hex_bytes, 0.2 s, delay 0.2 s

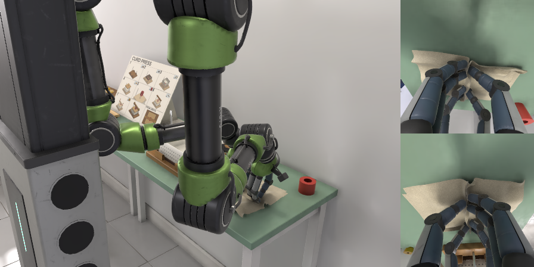R 184 612 965, -10 99 8, -75 -3 -66, 0, tips 0 -10 146, 12 9 146, -12 5 148. L 137 612 1019, 6 99 -12, 75 3 66, 0, tips 0 9 146, 12 -8 146, -12 -6 147. Base. Camera 631, 0 39 92, 100 -1 0

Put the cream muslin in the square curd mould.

7C97FF7808017DC7FEFFF8008008008008008008008008007D280077E7F17DA805FFF800800800800800800800800800800800800
